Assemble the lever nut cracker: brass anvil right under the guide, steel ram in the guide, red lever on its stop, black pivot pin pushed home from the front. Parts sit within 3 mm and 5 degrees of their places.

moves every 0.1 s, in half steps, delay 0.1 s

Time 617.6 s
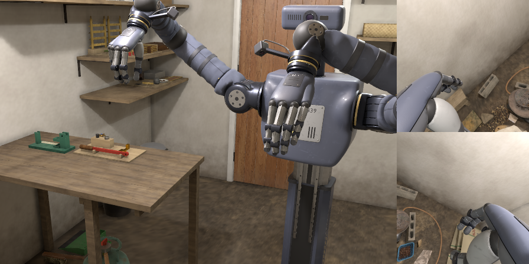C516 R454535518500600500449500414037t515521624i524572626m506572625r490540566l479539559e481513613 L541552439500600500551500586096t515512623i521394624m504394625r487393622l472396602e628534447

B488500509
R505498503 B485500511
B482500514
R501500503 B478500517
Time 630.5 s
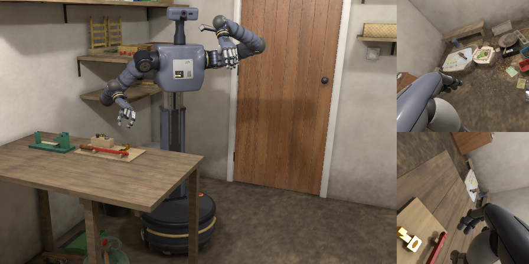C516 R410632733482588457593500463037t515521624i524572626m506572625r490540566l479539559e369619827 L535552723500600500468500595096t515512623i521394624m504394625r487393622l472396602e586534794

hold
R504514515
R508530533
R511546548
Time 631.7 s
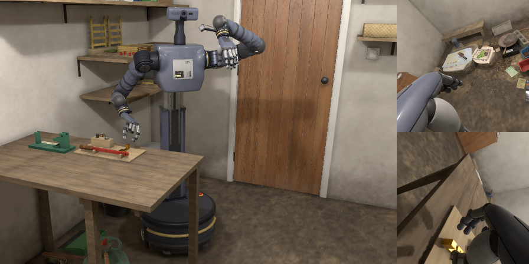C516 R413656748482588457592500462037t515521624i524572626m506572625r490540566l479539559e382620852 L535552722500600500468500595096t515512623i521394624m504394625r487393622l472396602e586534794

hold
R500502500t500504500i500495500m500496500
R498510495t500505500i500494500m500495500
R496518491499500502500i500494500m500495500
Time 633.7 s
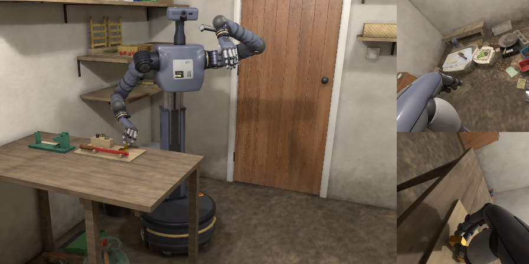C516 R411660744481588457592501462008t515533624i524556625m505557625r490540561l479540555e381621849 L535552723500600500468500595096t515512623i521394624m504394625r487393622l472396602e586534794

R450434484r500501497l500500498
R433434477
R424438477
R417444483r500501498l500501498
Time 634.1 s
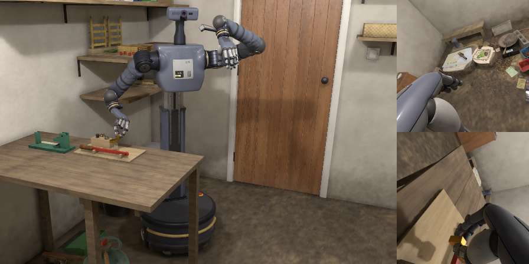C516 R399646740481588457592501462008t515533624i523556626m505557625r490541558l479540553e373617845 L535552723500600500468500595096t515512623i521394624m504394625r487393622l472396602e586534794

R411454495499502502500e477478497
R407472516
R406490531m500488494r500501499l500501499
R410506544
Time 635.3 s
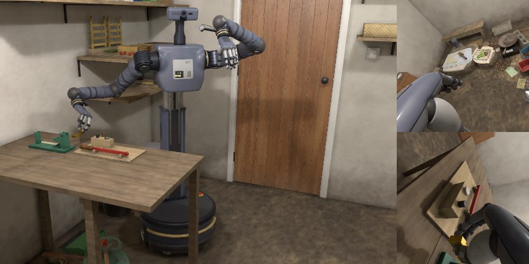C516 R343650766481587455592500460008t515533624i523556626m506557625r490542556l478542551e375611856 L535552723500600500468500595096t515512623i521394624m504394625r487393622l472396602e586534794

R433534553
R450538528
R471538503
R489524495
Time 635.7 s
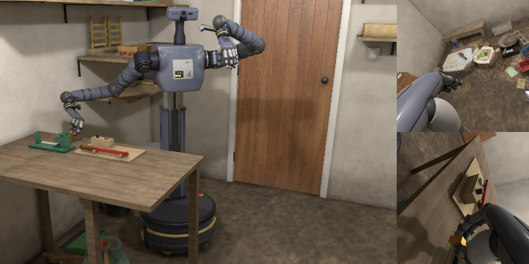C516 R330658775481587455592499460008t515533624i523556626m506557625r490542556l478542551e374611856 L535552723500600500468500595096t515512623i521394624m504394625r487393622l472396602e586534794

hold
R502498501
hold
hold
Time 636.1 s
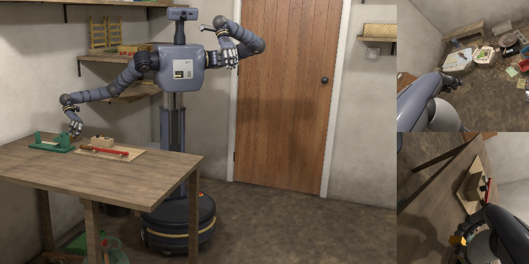C516 R330661775480588456592500460008t515533624i523556626m506557625r490542556l478542551e373611854 L535552723500600500468500595096t515512623i521394624m504394625r487393622l472396602e586534794

hold
R499500497
R497500496496496500500
R496502496494494499500
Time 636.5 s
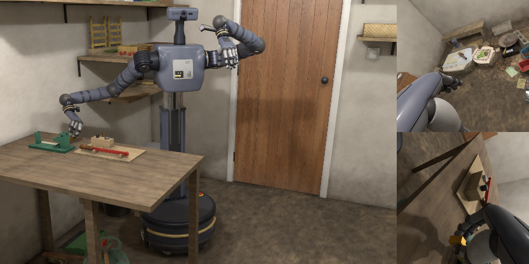C516 R329661774481587455592500460008t515533624i523556626m506557625r490542556l478542551e373611854 L535552723500600500468500595096t515512623i521394624m504394625r487393622l472396602e585534794

R496502494496494500500
R496502494497496501500
R496500491
R496498491
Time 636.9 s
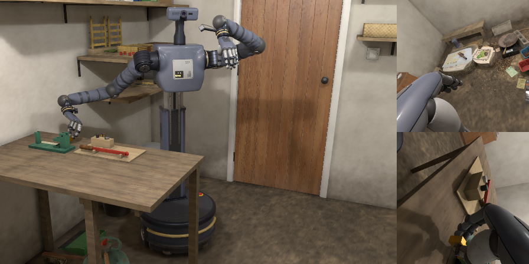C516 R328662773483586452593499464008t515533624i523556626m506557625r490542556l478542551e372612851 L535552723500600500468500595096t515512623i521394624m504394625r487393622l472396602e585534794

R496498491
R496500489t502527489r499501500
R496500489
R496498489
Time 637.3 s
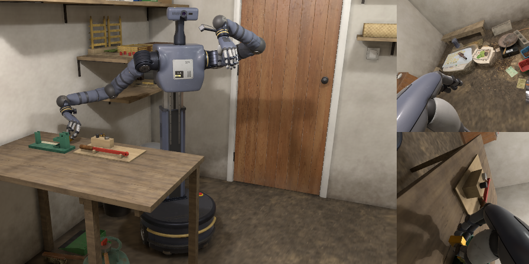C516 R328662770483586452593499464008t515533624i523556626m506557625r490543556l478542551e371612849 L535552723500600500468500595096t515512623i521394624m504394625r487393622l472396602e585534794

R496498491
R497498492
R498498490
R496498489
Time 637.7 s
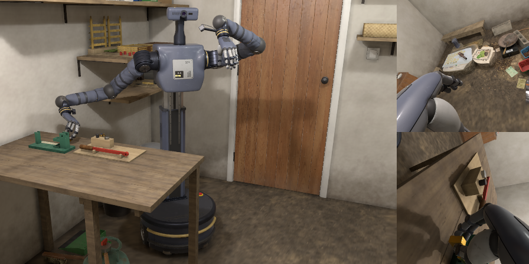C516 R327662768483586452593499464008t515533624i523556626m506557625r490543556l478542551e370612847 L535552723500600500468500595096t515512623i521394624m504394625r487393622l472396602e585534794

R496500491
R496500491
R496498489
R496498489
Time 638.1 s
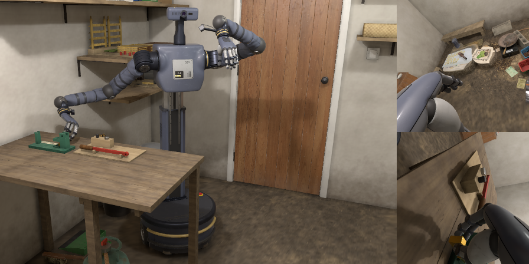C516 R326662766483586452593499464008t515533624i523556626m506557625r490543556l478542551e369612845 L535552723500600500468500595096t515512623i521394624m504394625r487393622l472396602e585534794

R496498489
R496498489
R496498491
R496498491
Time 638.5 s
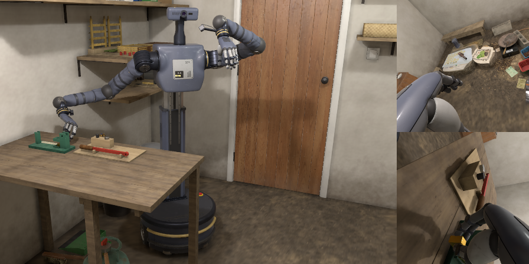C516 R325662763483586452593499464008t515533624i523556626m506557625r490543556l478542551e367612843 L535552723500600500468500595096t515512623i521394624m504394625r487393622l472396602e585534794

R496498491
R496500489
R498500490
R497500492
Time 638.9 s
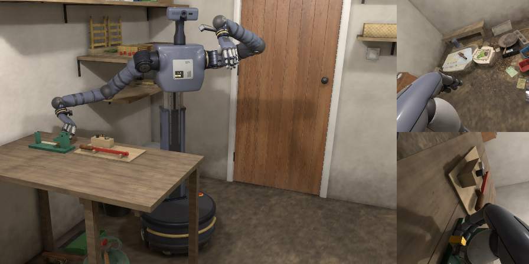C516 R324662761483586452593499464008t515533624i523556626m506557625r490543556l478542551e366612841 L535552723500600500468500595096t515512623i521394624m504394625r487393622l472396602e586534794

R496498491
R497498492
hold
hold
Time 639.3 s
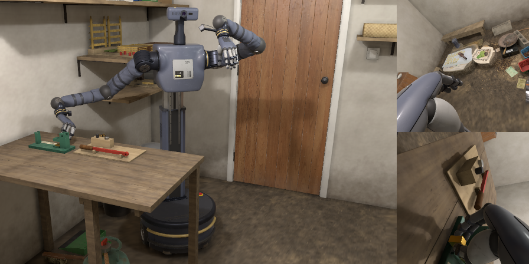C516 R323662760483586452593499464008t515533624i524556626m506557625r490543556l478542551e366612839 L535552723500600500468500595096t515512623i521394624m504394625r487393622l472396602e585534794

hold
R497500496t501515495i498491497m500493497
Rt500501500i500499500m500499500
Rt500499500i500501500m500501500
Rt499497500i500502500m500503500
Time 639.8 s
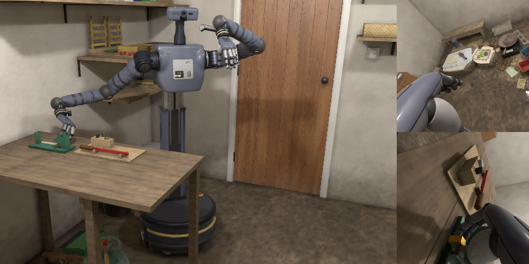C516 R323662760483586452593499464009t516533624i524557626m506557626r490543556l478542551e365612839 L535552723500600500468500595096t515512623i521394624m504394625r487393622l472396602e585534794

Rt499497499i500503499m500504499
Rt499494500i500509500m500508500r500499502l500499501
Rt500486500i500517500m500515500r500498503l500499504
Rt500485500i500519500m500517500r501497505l500499503
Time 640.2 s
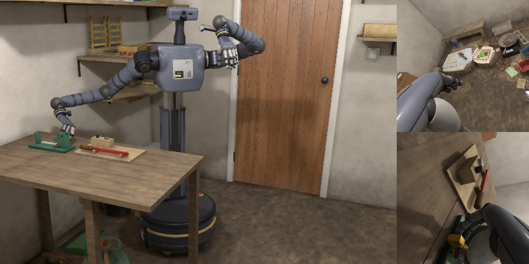C516 R323662759482586452593499464018t515529624i524561625m506562625r490543556l478541551e365612839 L535552723500600500468500595096t515512623i521394624m504394625r487393622l472396602e586534794

Rt500489500r500499506l501499505
Rl501500503
R501500503m500502500r500500504l500500503
R502500501r500500502l500500502
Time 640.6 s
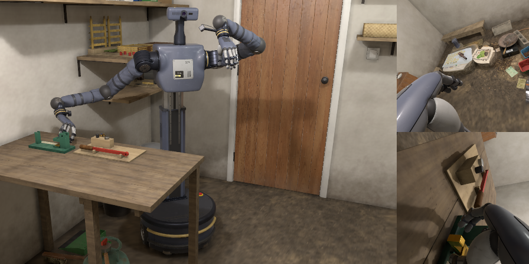C516 R323662759482586452593499464049t515514624i524579626m506579625r490541563l478540556e365612839 L535552723500600500468500595096t515512623i521394624m504394625r487393622l472396602e586534794

Rr500500502
hold
R502490505r500500501l501500501
R505470516
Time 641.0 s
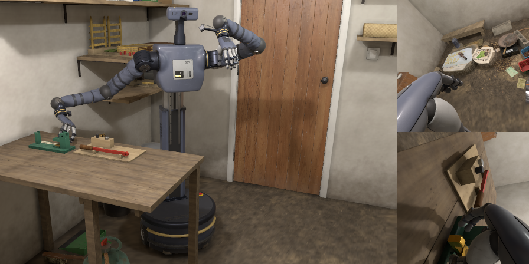C516 R323662759482586452593499464050t515514624i524580625m506579625r490541566l478540558e366612839 L535552723500600500468500595096t515512623i521394624m504394625r487393622l472396602e585534794

R515456523501504498500
R529452519503512495500l500499501
R540460509504520491500
R547474495505528489500
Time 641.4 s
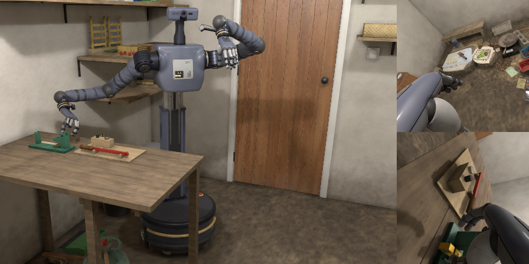C516 R328653763482587455590497458050t515514624i524580625m506579625r490541566l479539559e368611846 L535552723500600500468500595096t515512623i521394624m504394625r487393622l472396602e585534794

R551484488507532486500e527508531
R552488486507534486500e524506528
R552488486507534486500
R552486486506532487500
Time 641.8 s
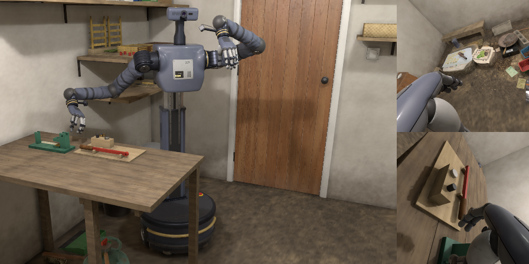C516 R339649761480591465577492436050t515514624i524580625m506579625r490541566l478539560e373612853 L535552723500600500468500595096t515512623i521394624m504394625r487393622l472396602e585534794

R552486486506532487500
R552488486507534486500
R550488485507534486500
R550488485507534486500
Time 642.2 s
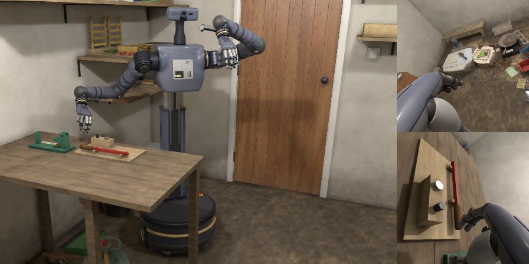C516 R351646759482595475557490418050t515514624i524580625m506579625r490541566l478539560e378614857 L535552723500600500468500595096t515512623i521394624m504394625r487393622l472396602e585534794

R550486485507534486500
R551486488507534486500
R549488487509534487500
R550488485509532487500e517524484
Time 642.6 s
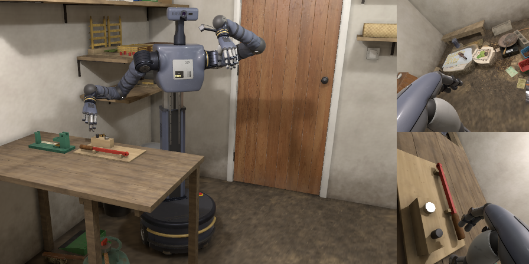C516 R362644756486598485533490406050t515514624i524580625m506579625r490540566l478539560e382616858 L535552723500600500468500595096t515512623i521394624m504394625r487393622l472396602e585534794

R550486485506532487500
R549488487506534487500
R549490487509534487500
R549490487509532487500
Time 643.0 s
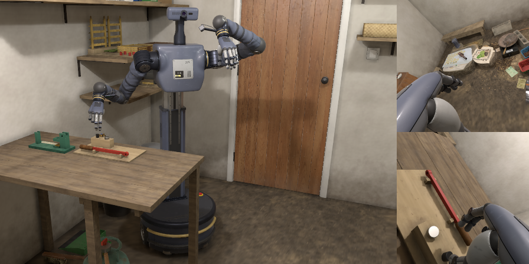C516 R373641754493600494507494400050t515514624i524580625m506579625r490540566l478539560e386622854 L535552723500600500468500595096t515512623i521394624m504394625r487393622l472396602e586534794

R542502488506528487500
R527526491504520493500
R515534496502510496500
hold
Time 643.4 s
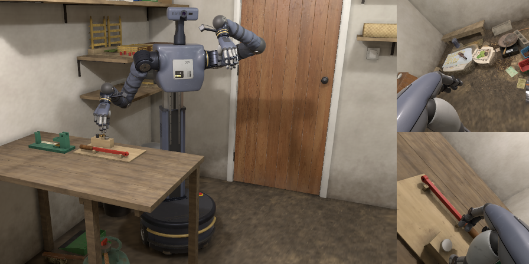C516 R381644752500600499488499401050t515514624i524580625m506579625r490541566l478539560e390627849 L535552723500600500468500595096t515512623i521394624m504394625r487393622l472396602e586534794

hold
R500500500
hold
R500506500t500505500i500495500m500495500
R499516502502500501500e496494509
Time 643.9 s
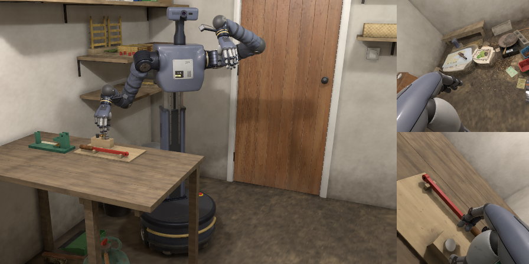C516 R382645752500600499488499401050t515514624i524580625m506579625r490541566l478539560e392628849 L535552723500600500468500595096t515512623i521394624m504394625r487393622l472396602e586534794

R500526504t500505500i500495500m500495500e488486514
R499534502t500504500i500495500m500495500e491486518
R499532502t500504500i500495500m500495500
R500526500i500495500m500495500
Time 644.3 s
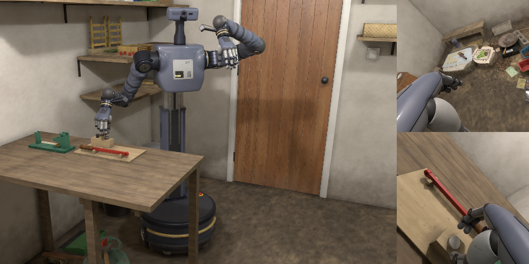C516 R382651752500600500488500401039t515519624i524574626m506573625r490541566l478539560e390626852 L535552723500600500468500595096t515512623i521394624m504394625r487393622l472396602e585534794

R500516500t500504500i500494500m500495500
R502506501t500504500i500494500m500495500
Rt500504500i500494500m500495500
Rt500504500i500494500m500495500
